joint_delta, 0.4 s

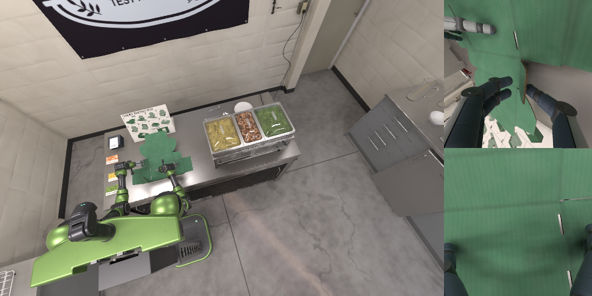R joints -12 9 78 38 -58 80, 610 -71 1, 47 -4 -88, -2 -100 3, 126, tips 0 -103 126, 12 102 129, -12 102 128. L joints 0 22 70 0 -67 -92, 687 127 66, 30 -64 -70, 30 76 -57, 20, tips 0 19 146, 12 -17 146, -12 -18 147. Torso joints 780. Base. Camera -130 -469 1575, 44 -8 -89, -28 -96 -5

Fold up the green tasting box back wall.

R496502469494517487500t500514511i500501499m500482512 L502519470506495505492t500495500i500504501m500505500 T499
